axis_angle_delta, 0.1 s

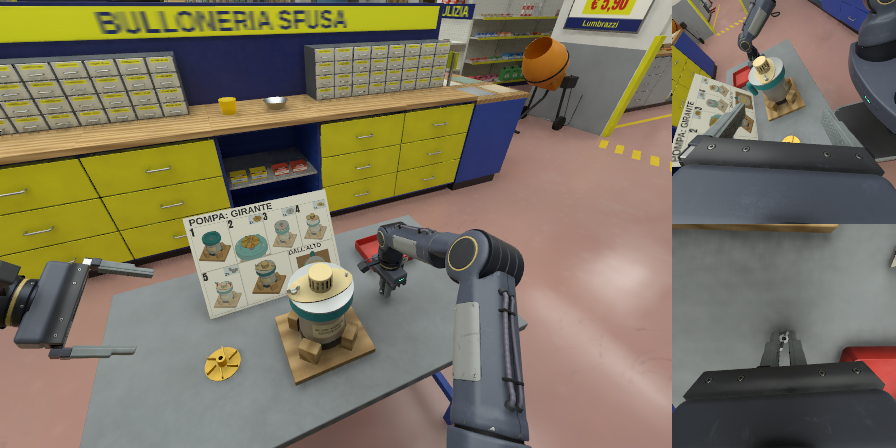R 608 -326 21, 0 0 -100, 97 26 0, 12. L 424 210 349, 8 -86 -51, -90 15 -40, 110. Camera 58 -22 738, 78 -20 -60, -26 -97 0

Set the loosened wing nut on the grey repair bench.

right position: 0.0 0.0 -0.7; rotation: 0.29 -0.06 0.96 0.1; gripper: 0.0
left position: 0.0 0.0 0.0
